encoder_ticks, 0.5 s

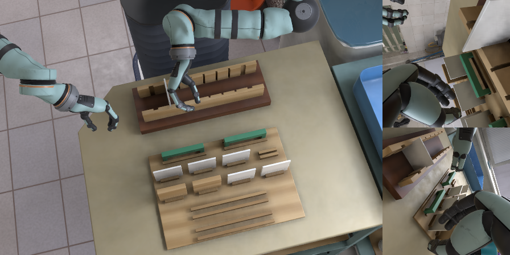R joints 40 81 -39 113 115 -55 -45, 463 -265 165, 34 -3 -94, 9 100 0, 26, tips 13 20 105, 18 58 106, 4 59 105. L joints 67 21 -80 115 40 -115 66, 440 -33 130, 64 41 -65, -55 84 -1, 12, tips 12 -27 104, 18 -52 105, 4 -52 105. Torso joints 255. Base. Camera 974 -102 1232, -39 4 -92, 22 97 -5
2506,2969,1603,3339,3362,1421,1539,26,13,20,105,18,58,106,4,59,105,2809,2291,1141,3355,2501,738,2800,12,12,-27,104,18,-52,105,4,-52,105,255,0,0,2048

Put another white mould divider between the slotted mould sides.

2506,2970,1603,3339,3362,1421,1539,27,13,19,105,18,58,106,4,58,105,2754,2223,1258,3219,2567,565,2910,12,12,-28,104,18,-52,105,4,-52,105,255,0,0,2048
